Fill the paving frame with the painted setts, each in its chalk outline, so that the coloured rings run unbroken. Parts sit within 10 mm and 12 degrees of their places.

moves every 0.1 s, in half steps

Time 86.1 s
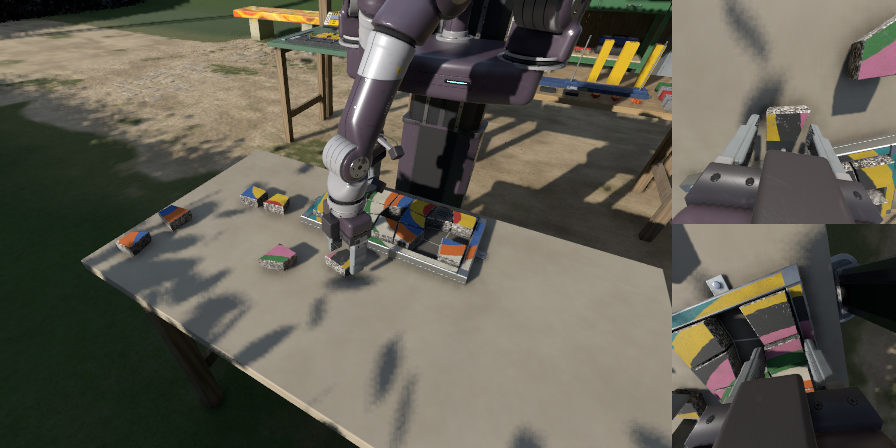C540 R522624426500600500563500578057e522498413 L508626367500600500445500584068e538510388

R503504501
hold
hold
R500498500500500500510 L503498501500500500470
hold
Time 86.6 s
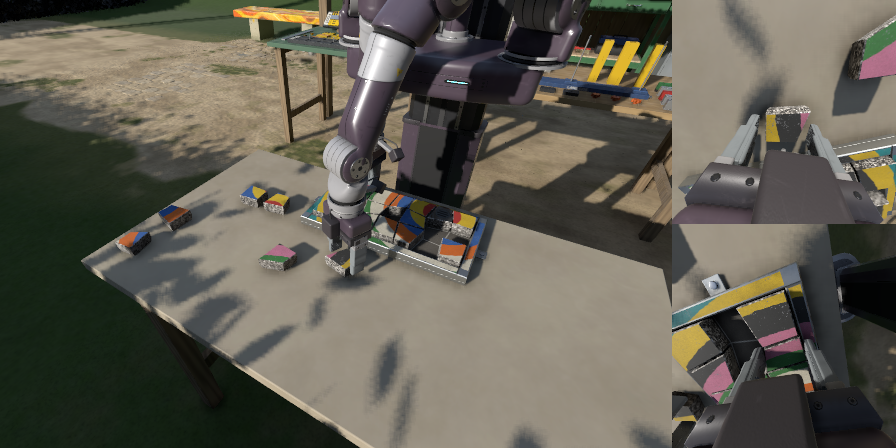C540 R522624426500600500563500578067e522499413 L508627367500600500445500584057e538510388

R501498502
hold
R501496502 L501496502
R501482502 L501476502
R499468503 L500454504500502500500
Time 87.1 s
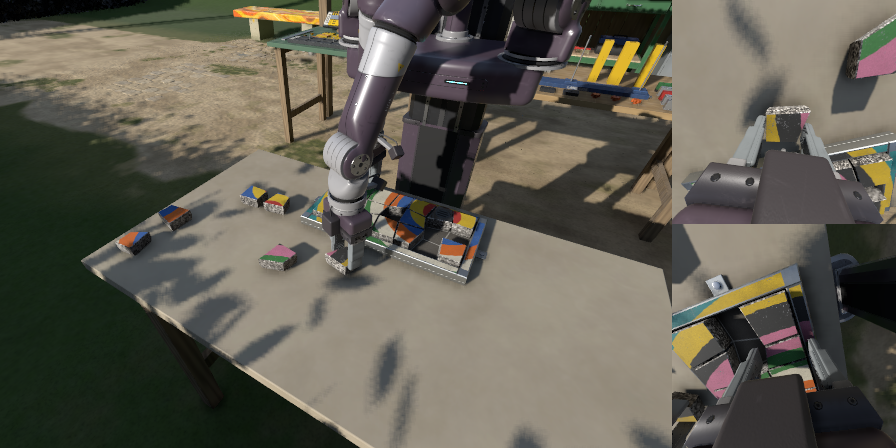C540 R522622426500600500563500578067e522497413 L508623367500600500445500584051e538508388

R479462508 L500444513500516500500
R453464514 L499446525500536500500
R422472523 L498458541500560500500
R394482530 L496472555502578499500
R378492533 L495486563502590499500
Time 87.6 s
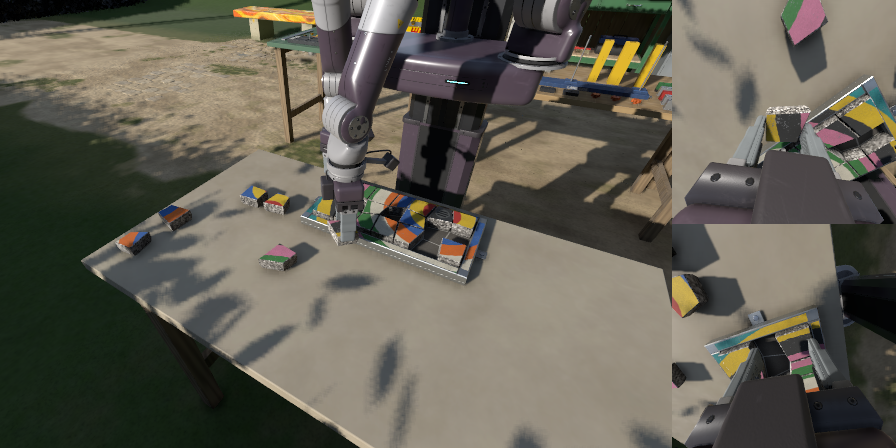C540 R502615431501600500563500578067e501489420 L508613377500600500493500600051e539496394

R375498535 L496494564500594500500
R373500536 L497498566500596500500
R372500534 L497498566500596500500
R372498534 L499498565500596500500
R372498534 L499498565500598500500
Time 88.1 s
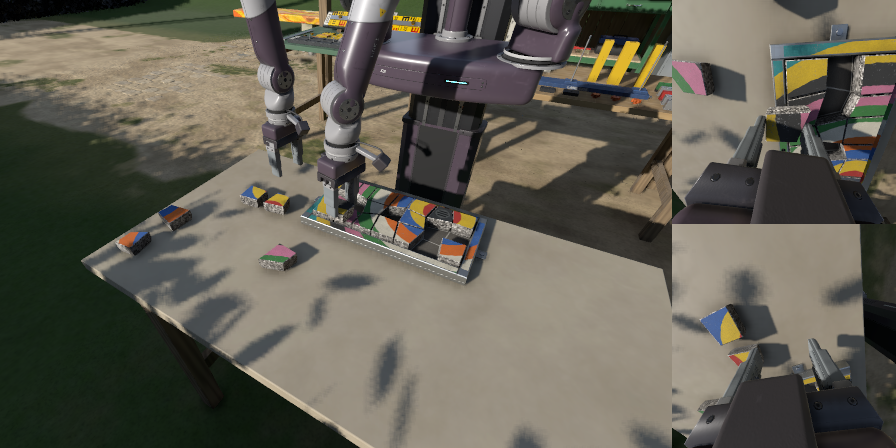C540 R467615440501600500563500578067e470487441 L506613395500600500575500566051e535493405

R372500534 L498496563501598502500
R374502533 L501498564501596502500
R379504531 L499500565500596500500
R391504527 L498500563500596500500
R418508523 L499502561500590500500
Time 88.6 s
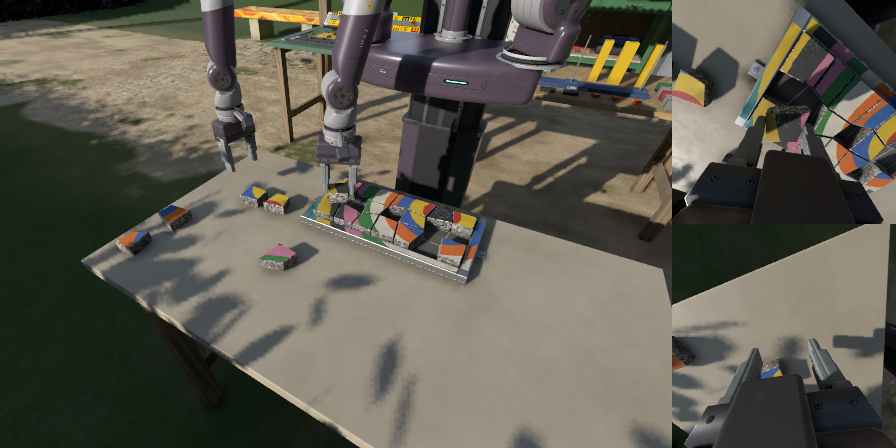C540 R435616448501600499563500578067e456491456 L505613412500600500598500480051e533492417

R445508516 L500506554500580500500
R473504509 L500508540502560499500
L500506527503540501500
R502498499 L503502514501520502500
L504500504500506500500
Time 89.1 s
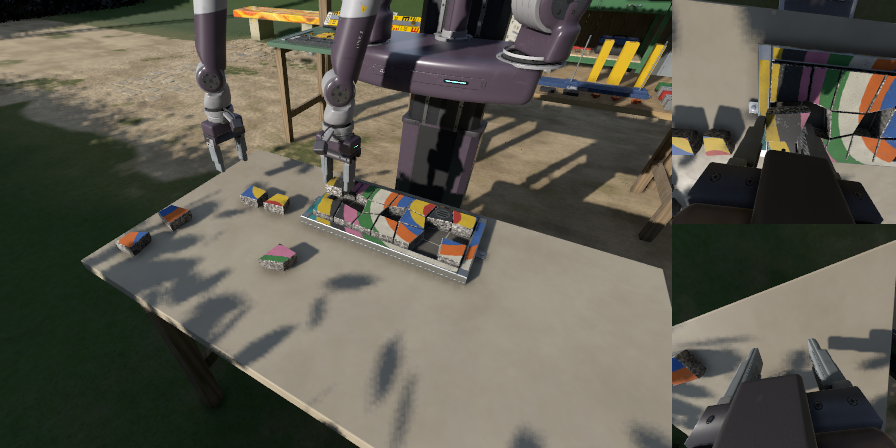C540 R430617450501600500563500578067e453494458 L504615420500600500582500442051e532494424

hold
hold
L500500500500502500500
L502506499500504500500
L502520499
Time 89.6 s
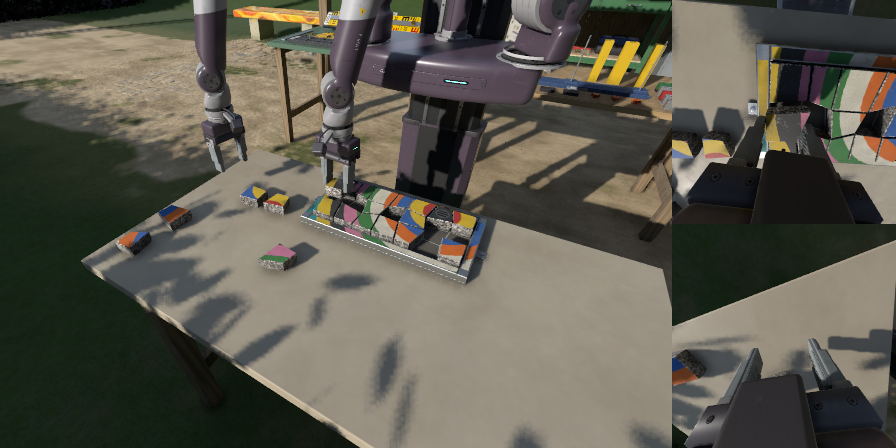C540 R430617450500600500563500578067e453494458 L504617420500600500581500441051e531495424

L502532499
L503534501
L503530501
L503516501
hold
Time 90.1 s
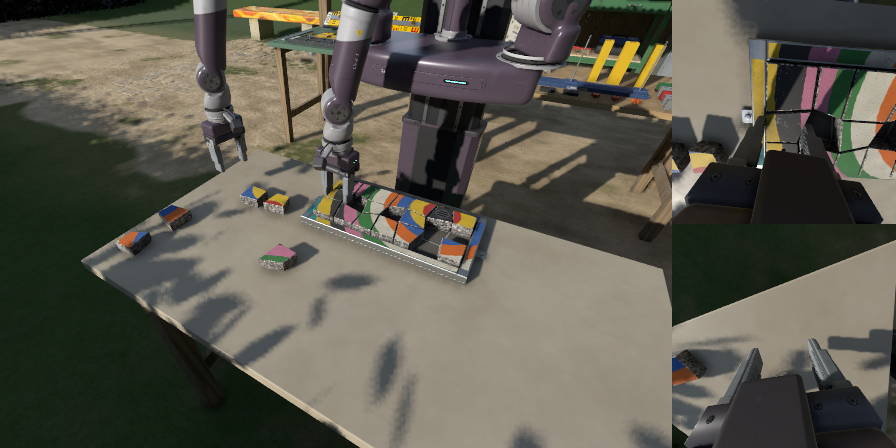C540 R430617450500600500563500578067e453494458 L504624420500600500581500441051e529502423

hold
hold
L503498501
L503500501501500502516
hold
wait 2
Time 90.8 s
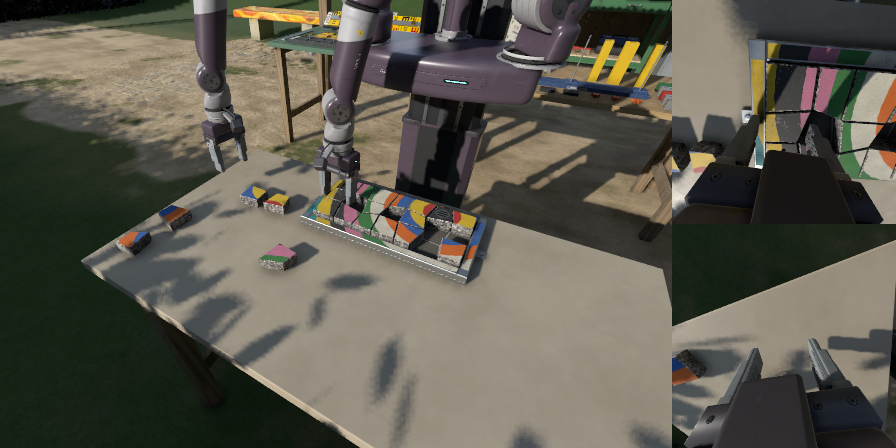C540 R430617450500600500563500578067e453494458 L504625420500600501581501441067e529502423

L503488501
L503472501
L498466501500492500500
L492470502500478500500
L482476504500460500500
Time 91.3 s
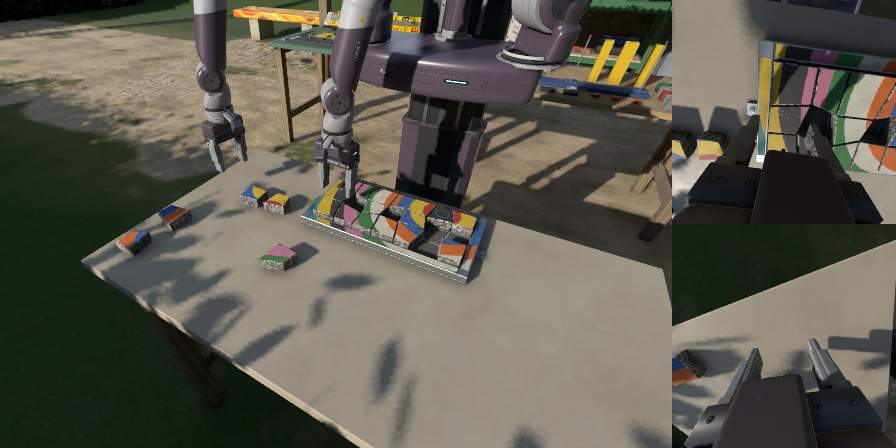C540 R430617450500600500563500578067e453494458 L503619420499600501585501447067e530497423

L476484505499440498500
L471490505499428498500
L467494505500422500500
L467498505501418502500
L465502506501418502500
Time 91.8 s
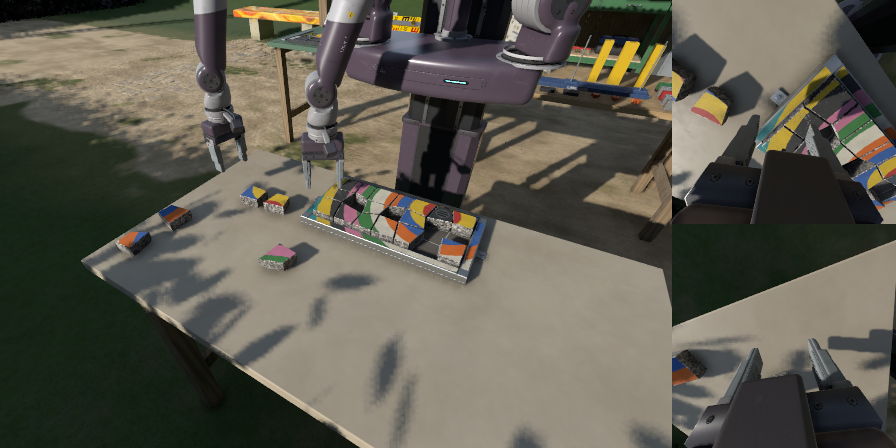C540 R430617450500600500563500578067e453494458 L494616421500600500599500512067e529498425

L468502507500420500500
L470502506500426500500
L476504505500440500500
L484506504500456500500
L492504502501474502500
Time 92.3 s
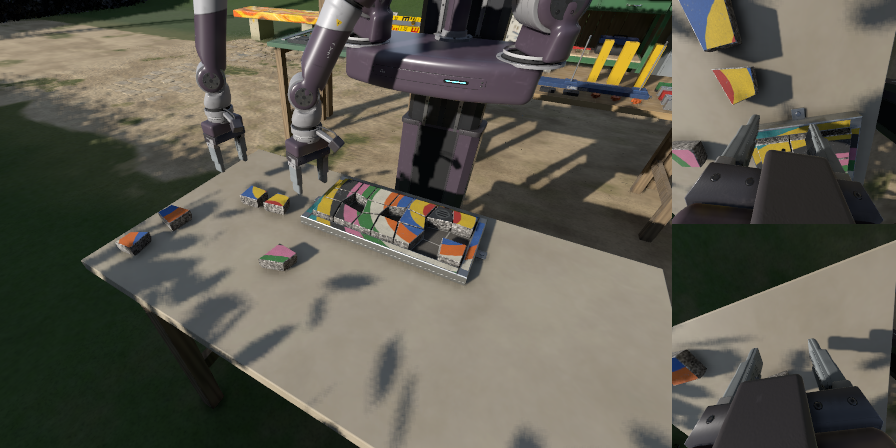C540 R430617450500600500563500578067e453494458 L486618423500600500574500567067e527504426

L498502501501490502500
hold
hold
hold
B499494505
B499483513
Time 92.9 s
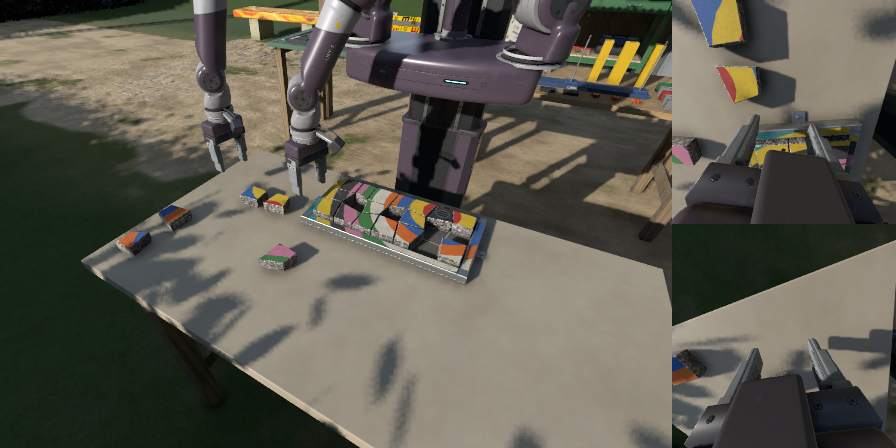C540 R430617449500600500562500578067e453494458 L486618423500600500571500571067e526504426

B498472521
R495502504500500500500 B498462528
B497453535
B497447539
B497444542
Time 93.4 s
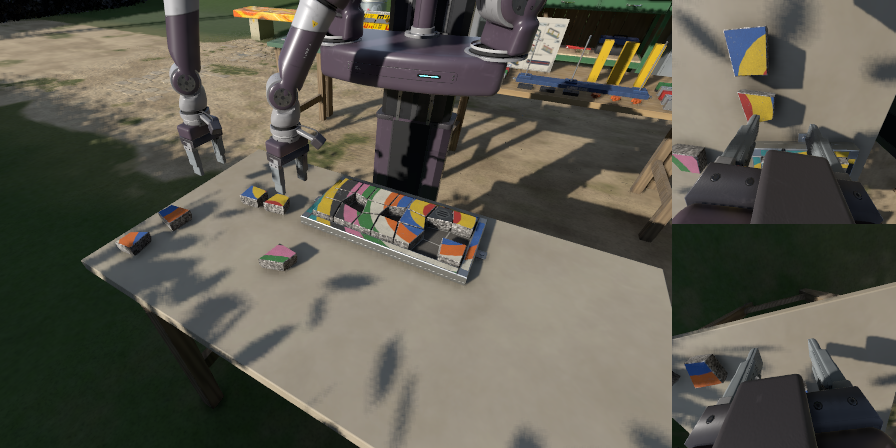C540 R414617445500600500553500585067e436495456 L472618425500600500562500578067e513505433

B497443543
B497445542
B498450538
B498456533
B498465526
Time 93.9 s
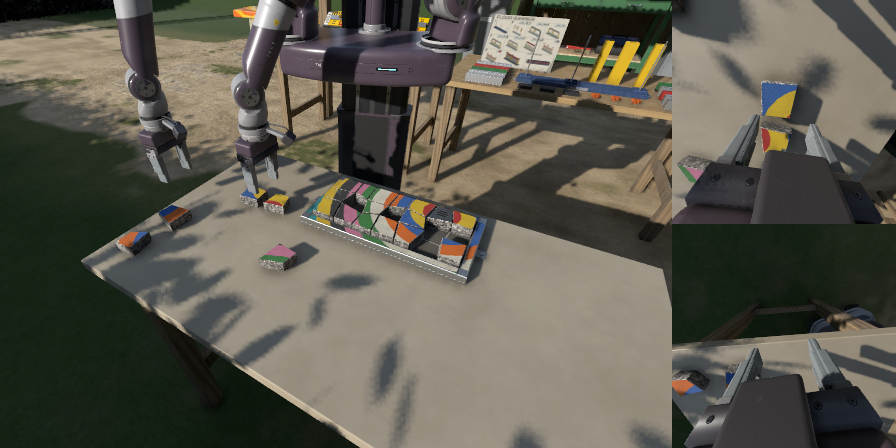C540 R394617437500600500540500592067e415494451 L455619426500600500550500587067e494504440

B498475518
B499487510
hold
hold
hold
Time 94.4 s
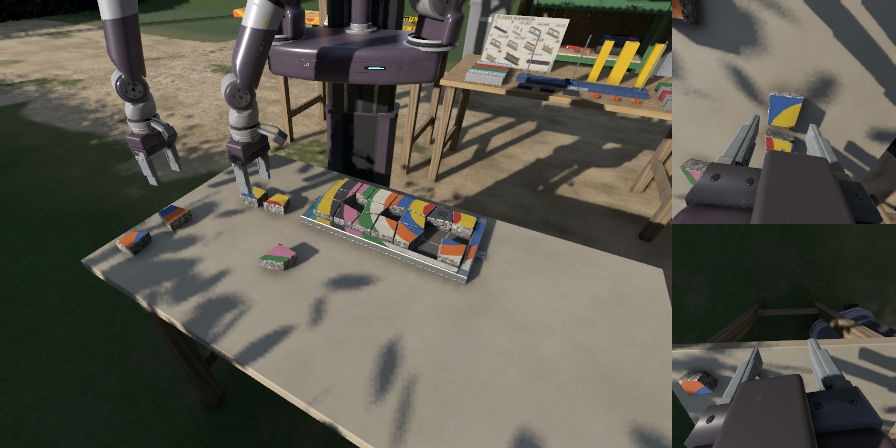C540 R390617434500600500536500593067e410494449 L452618425500600500547500588067e489504441

hold
hold
hold
hold
hold
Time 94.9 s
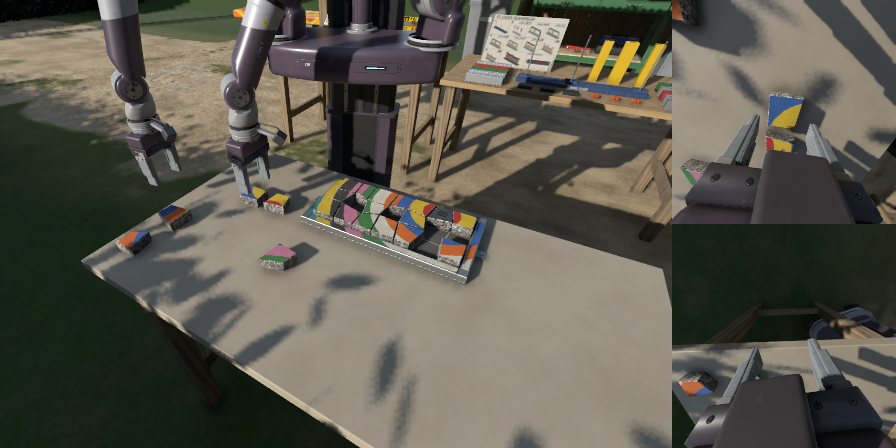C540 R390617435500600500537500593067e410494449 L451619426500600500547500588067e489504441

L498510502
L490522504500498500500
L492528503
L498528502
L502524502
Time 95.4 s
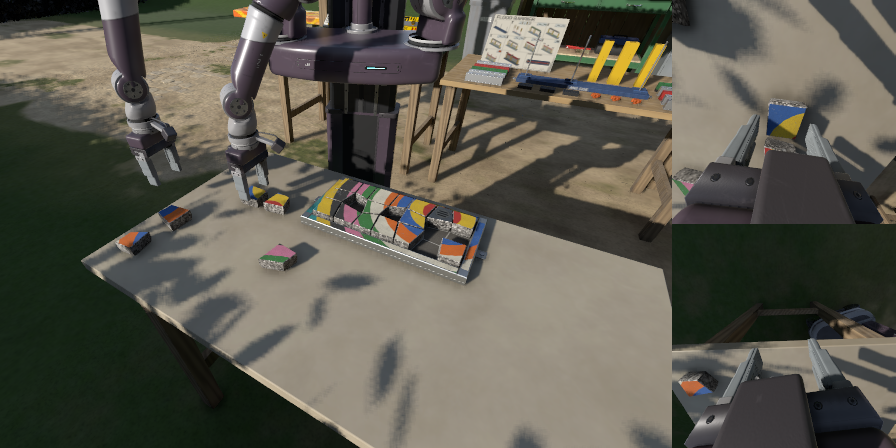C540 R390617434500600500537500593067e410494449 L450624426500600500546500589067e488511441

L502516502
L502508502
hold
L502498500
hold
R502498502500500500492 L502498502500500500470
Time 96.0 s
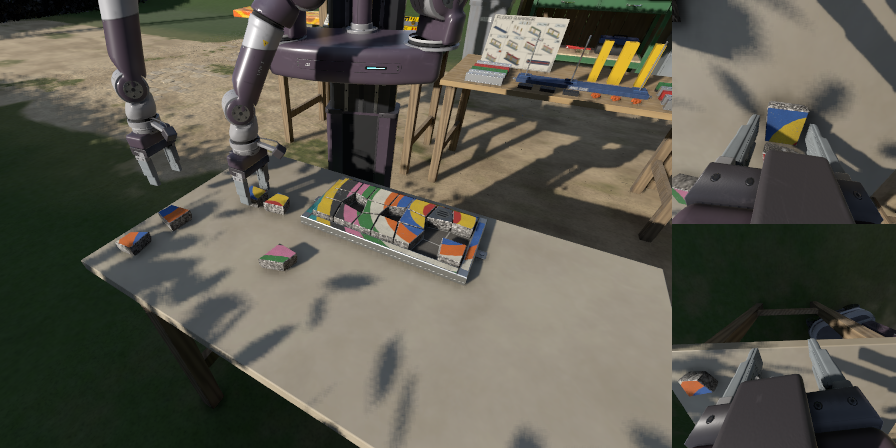C540 R390617434500600500537500593067e410494449 L450627426500600500546500589067e488513441

hold
L502498502
hold
R502496500500498500500 L502494502
R500494490500490500500 L502476502
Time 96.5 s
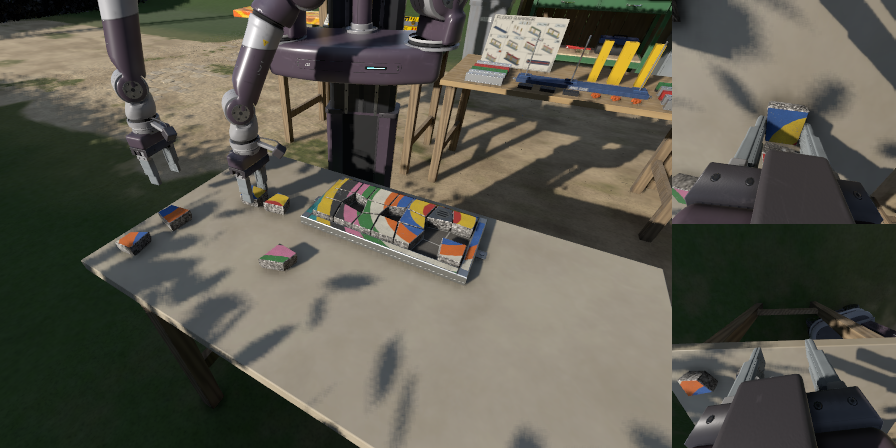C540 R390617434500600500535500594059e410494449 L450626426500600500546500589049e488513441

R501490478500480500500 L506454499500498500500
R502490463500468500500 L523446494500492500500
R502494451498456502500 L546446487500484500500
R503496445498450502500 L575456474500476500500
R503496441500446500500 L598470466500468500500
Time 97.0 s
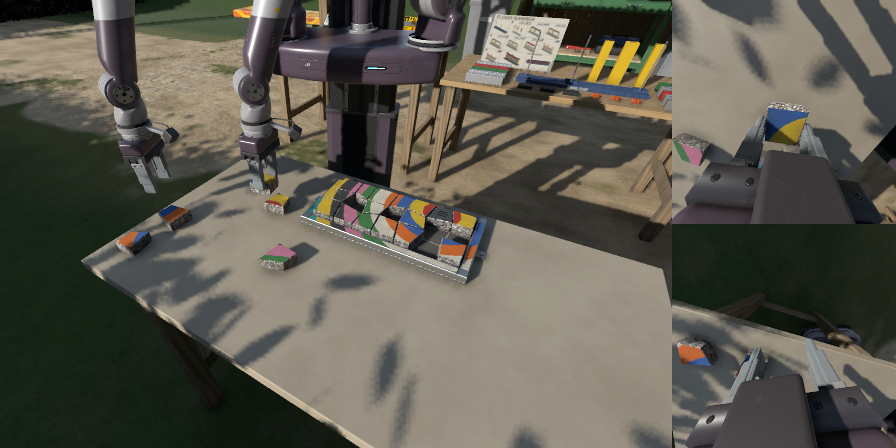C540 R390616422500600500498500600059e413495443 L462614422499600500533500594049e493498438

R503496439500446500500 L612486462500462498500
R503498441500446500500 L617494461500460498500
R501498441500446500500 L621498461500458498500
R503498441500448500500 L621500461500458498500
R503496441498448500500 L621500461500458498500
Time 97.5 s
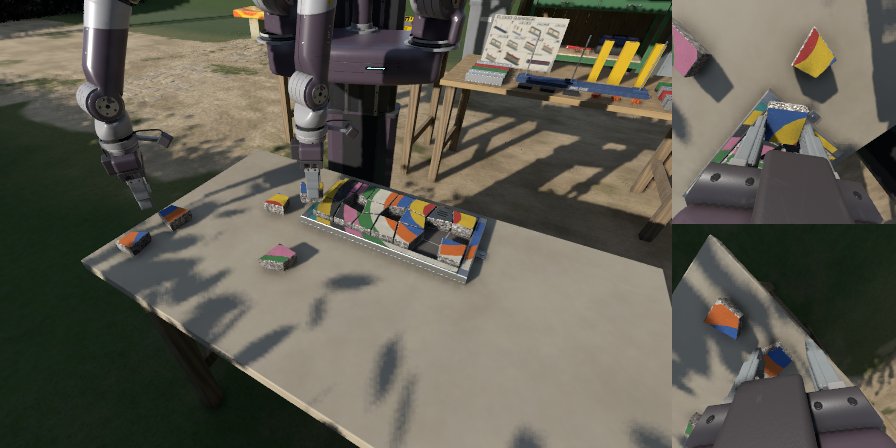C540 R390616405500600501449500586059e417501435 L493613411499600500495500600049e507489426

R503496441498446500500 L621500459500458498500
R503500441500446500500 L621498459500460498500
R501502441500448500500 L621498461500460500500
R500504445498450500500 L621500461500458500500
R502504451498456500500 L621500459500458500500
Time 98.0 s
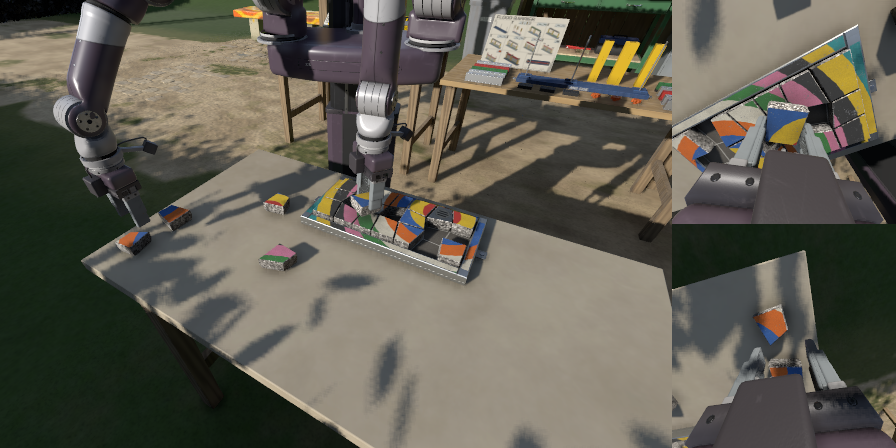C540 R390617389501600500414500552059e420509429 L525613400500600500458500591049e528487412

R503506465498466500500 L623498460500458500500
R503506477498478500500 L624500462500460500500
R502504490498490502500 L622502463500460500500
R502500498 L620504463500458500500
R502498502500500500500 L614506464500462500500
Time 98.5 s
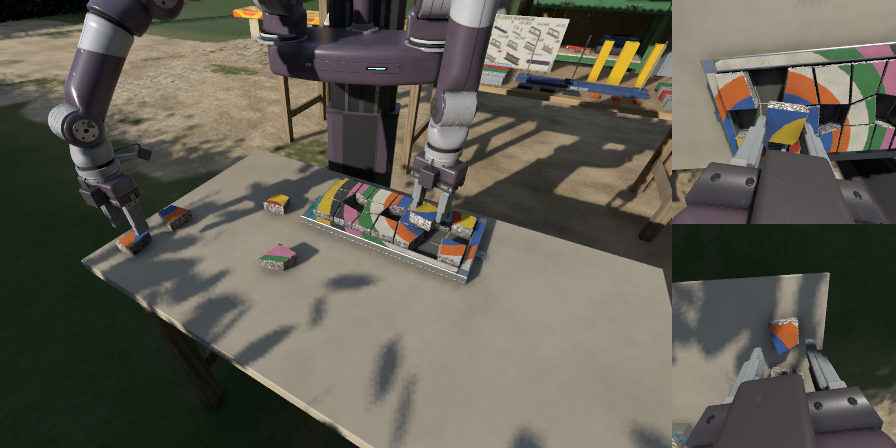C540 R391618384500600500408500539059e421514427 L557614389499600500427499568049e555488404

L602508468500466498500
R500498502 L577508478500474498500
L552508486500482498500
L527504492
hold
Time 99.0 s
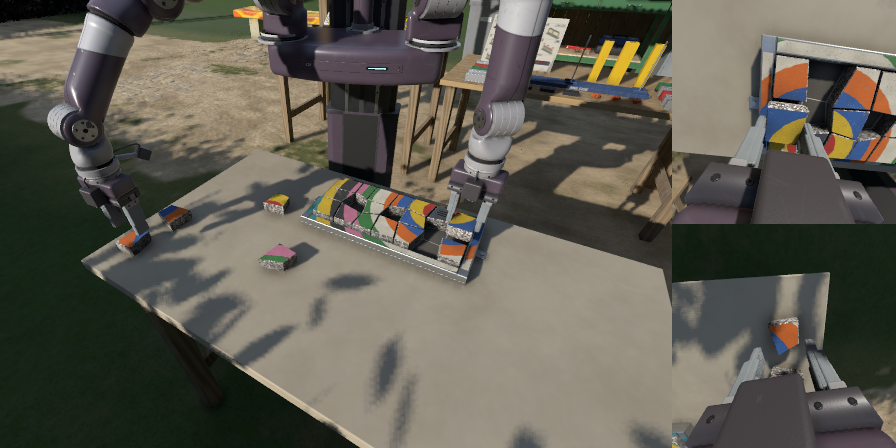C540 R391618384500600500408500539059e421515427 L572616384500600500416500555049e569491401

L502498502
hold
L500498502500498500500
hold
hold
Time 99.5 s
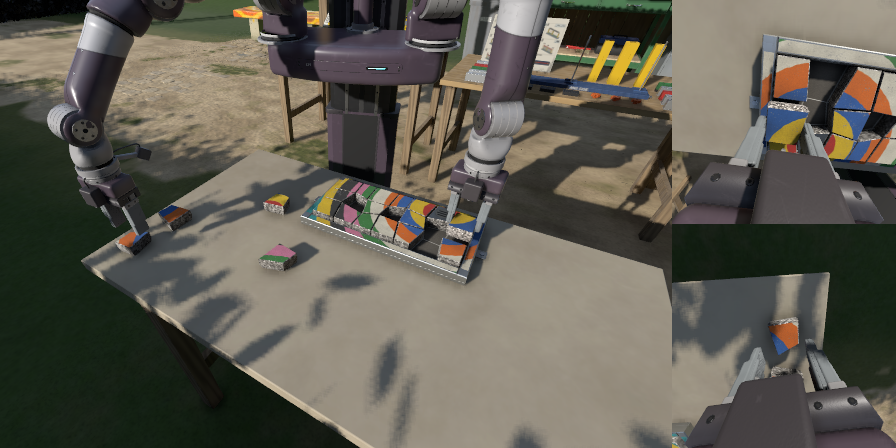C540 R391618384500600500408500539059e421515427 L572616384500600500416500554049e569491401

R501496504
hold
hold
R500498502
hold
R501504504 L501498504
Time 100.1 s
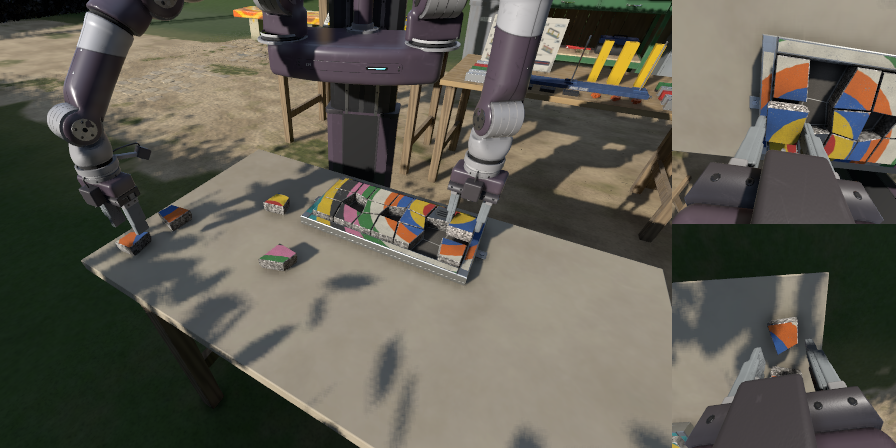C540 R391618384500600500408500539059e421514427 L572616384500600500416500554049e569491401

R499514506500502500500 L499502506
R497520507500504500500 L499512508
R499524504 L499526506
R500524502 L500534502498498500500
R502518502 L500534500
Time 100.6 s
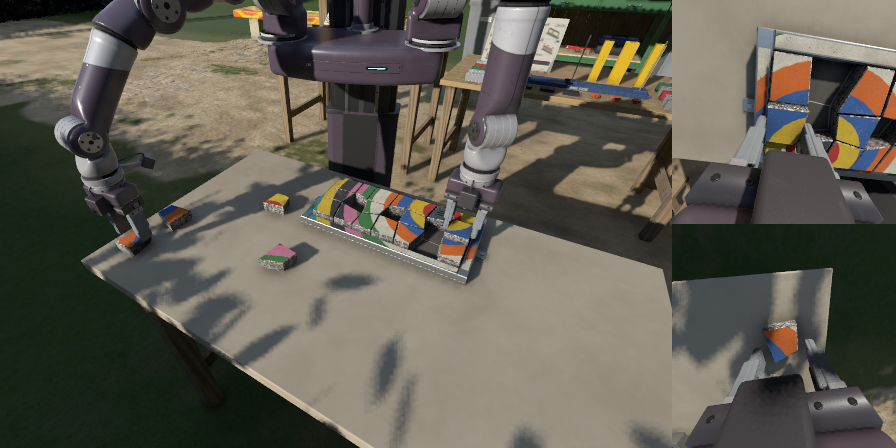C540 R390625385500600500409500540059e420520427 L572623385500600500415500553049e569496400

R502508502 L502524502
L502508502
R501500504
hold
R500498502
hold
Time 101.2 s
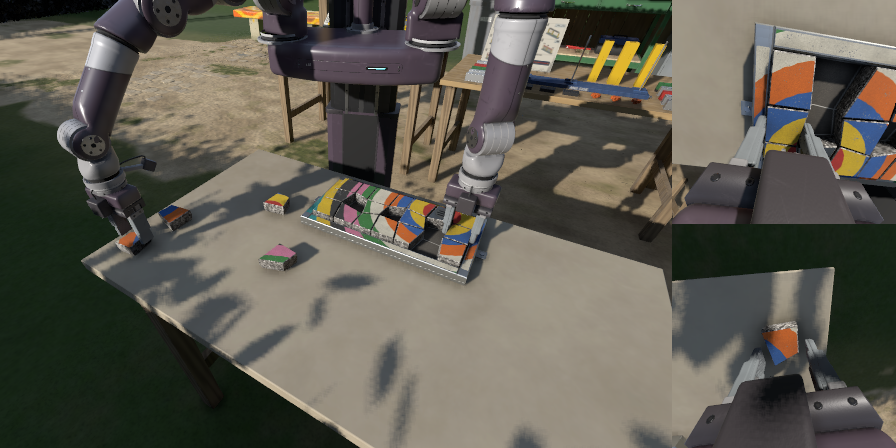C540 R390626385500600500409500540059e420521427 L572625385500600500415500553049e569499399

hold
L498498500
hold
hold
hold
R502498502500500500470 L500498502500500500510
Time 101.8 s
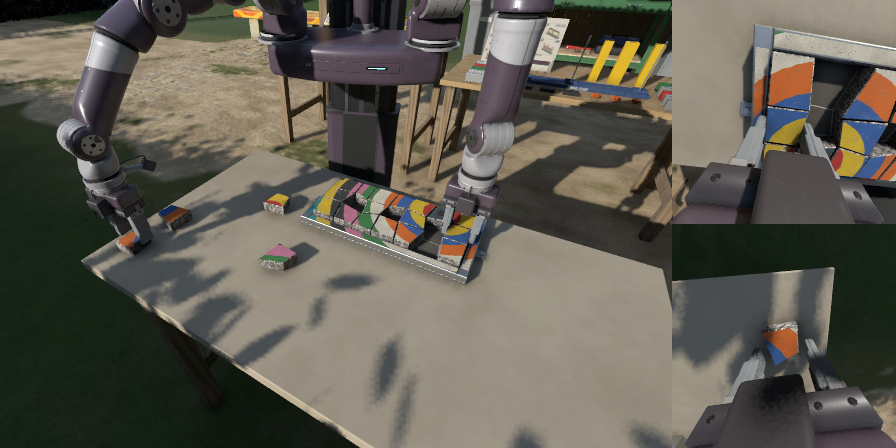C540 R390626385500600500409500540054e420521427 L571625385500600500415500553049e569499399

hold
hold
R500498502
R500486502 L502490502
R500464502 L502474502
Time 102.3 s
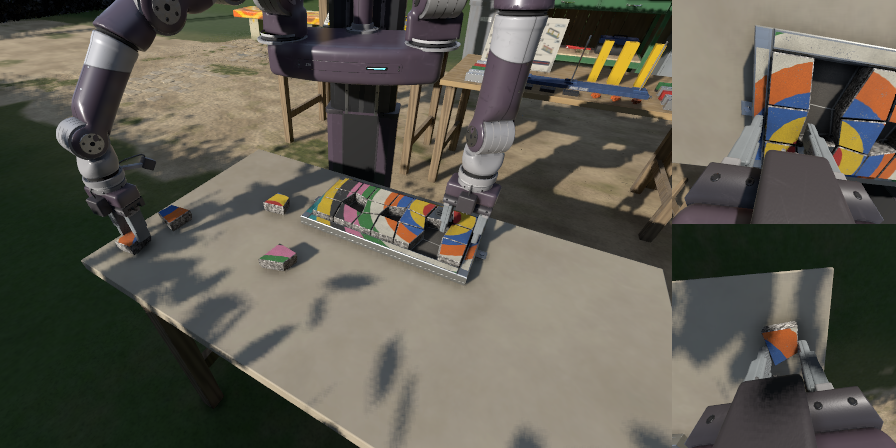C540 R390624385500600500409500540041e420520427 L571623385500600500415500553059e569498399

R513448504 L506464501
R535444507 L516466498
R566450510500502500500 L531472491
R597464511500504500500 L544480485
R618478514 L553490479
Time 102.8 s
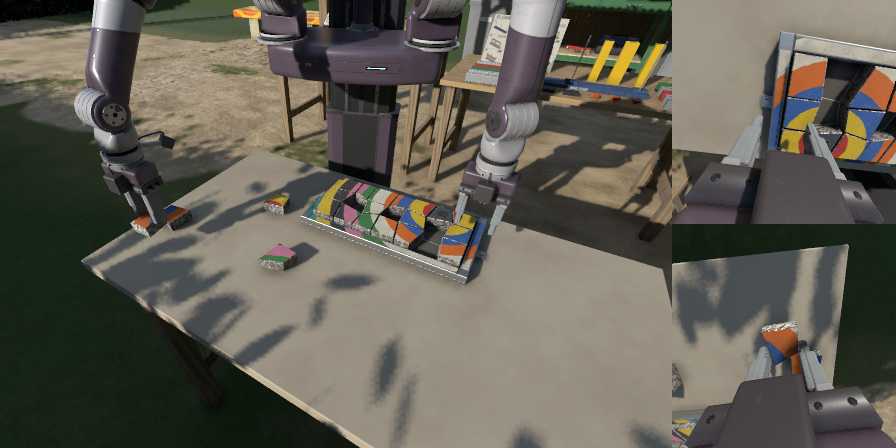C540 R406612387499600500409499542041e427502426 L579616382500600500415500553059e573492401

R628490516500504498500 L557498479
R630496518500504498500 L556502481
R632498518500504498500 L552502482
R632498518500504498500 L543502487
R630498518500504498500 L531502489
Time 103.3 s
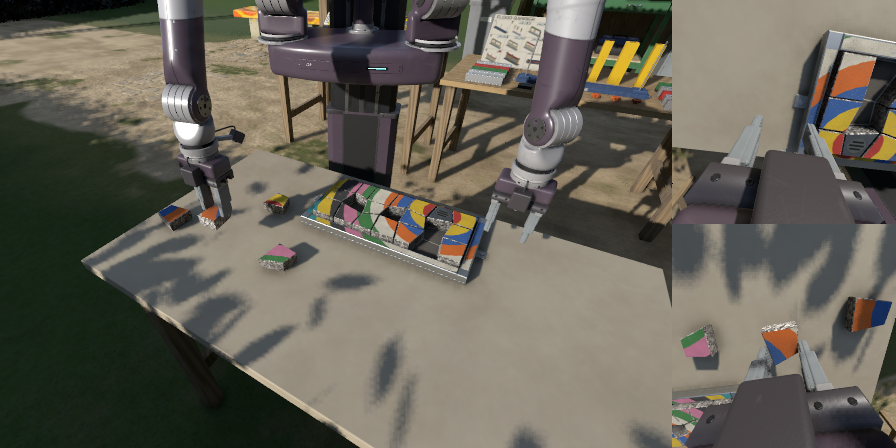C540 R442612392499600500411499546041e447492422 L592617377500600500415500553059e583494402

R631498520502504498500 L517504495
R630498518502504498500
R630498518500504498500 L500498502
R630498518500504498500
R630500518500504498500
